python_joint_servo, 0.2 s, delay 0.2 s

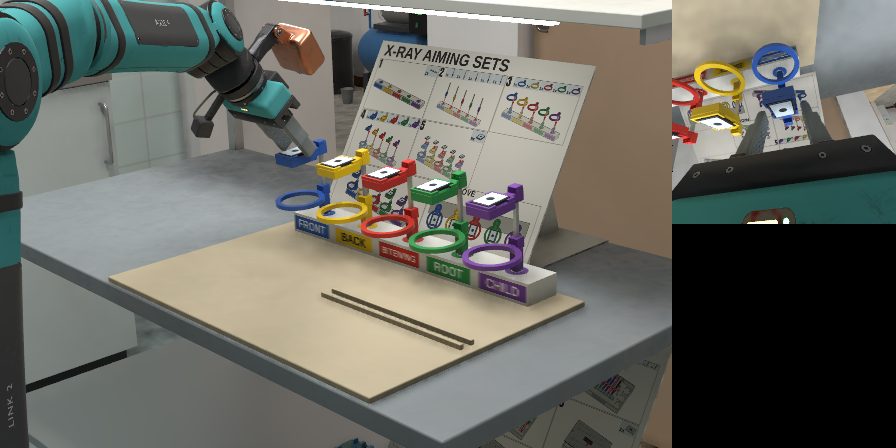R joints -53 4 95 -27 48 45, 582 561 157, 60 23 -77, -35 94 0, 47. Camera 92 -961 545, 32 90 -31, 94 -35 -4
arm.servo_j([-0.922, 0.076, 1.665, -0.472, 0.842, 0.780])
arm.gripper.move(0.047)

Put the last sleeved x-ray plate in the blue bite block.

arm.servo_j([-0.978, 0.032, 1.687, -0.511, 0.891, 0.842])
arm.gripper.move(0.061)
